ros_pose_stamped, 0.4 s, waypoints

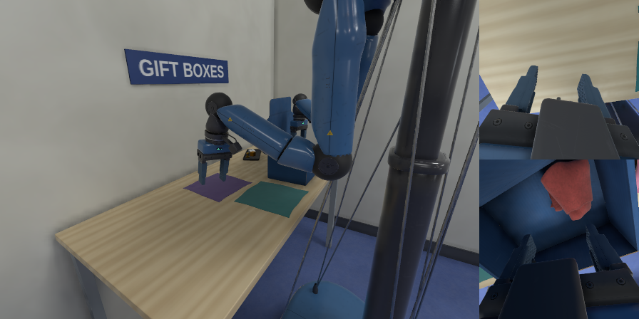R 373 -427 168, 0 0 -100, -26 -97 0, 76. L 385 269 204, 18 3 -98, -39 -92 -10, 60. Base. Camera -65 743 471, 56 -77 -31, -82 -57 -4
right_pose: {position: {x: 0.3731, y: -0.4271, z: 0.1678}, orientation: {x: 0.992, y: -0.130, z: 0.002, w: 0.000}}
right_gripper: {position: 0.0756}
left_pose: {position: {x: 0.3851, y: 0.2692, z: 0.2036}, orientation: {x: -0.975, y: 0.201, z: -0.087, w: 0.031}}
left_gripper: {position: 0.0604}
base: {forward: 0.0000, left: 0.0000, turn_left: 0.000}

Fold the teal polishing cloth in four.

right_pose: {position: {x: 0.3601, y: -0.3629, z: 0.1675}, orientation: {x: 0.963, y: -0.271, z: 0.009, w: 0.002}}
right_gripper: {position: 0.0666}
left_pose: {position: {x: 0.3718, y: 0.2097, z: 0.1806}, orientation: {x: -0.943, y: 0.325, z: -0.073, w: 0.022}}
left_gripper: {position: 0.0554}
